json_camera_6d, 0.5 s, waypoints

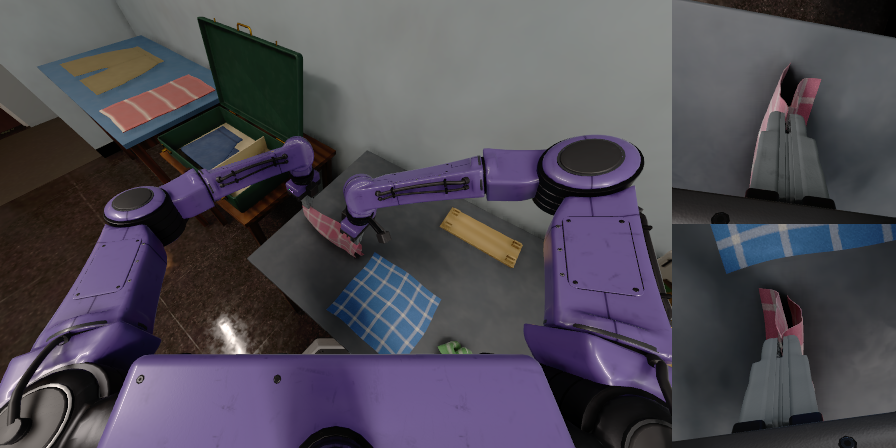R 60 44 675, 1 53 85, -65 65 -40, 2. L -95 -69 746, 0 52 85, 65 -65 40, 2. Base. Head 0 57. Camera 709, 0 -54 -84
{"right": {"position": [0.060, 0.044, 0.675], "rotation": [0.763, 0.544, -0.349, -0.646, 0.651, -0.399], "gripper": 0.002}, "left": {"position": [-0.095, -0.069, 0.746], "rotation": [-0.763, -0.549, 0.340, 0.646, -0.653, 0.396], "gripper": 0.002}, "base": [0.000, 0.000, 0.000], "head": [-0.001, 1.001]}

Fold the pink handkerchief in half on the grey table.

{"right": {"position": [0.016, 0.110, 0.681], "rotation": [0.763, 0.544, -0.350, -0.636, 0.727, -0.258], "gripper": 0.003}, "left": {"position": [-0.140, -0.002, 0.752], "rotation": [-0.764, -0.545, 0.347, 0.635, -0.729, 0.254], "gripper": 0.000}, "base": [0.000, 0.000, 0.001], "head": [-0.001, 1.000]}
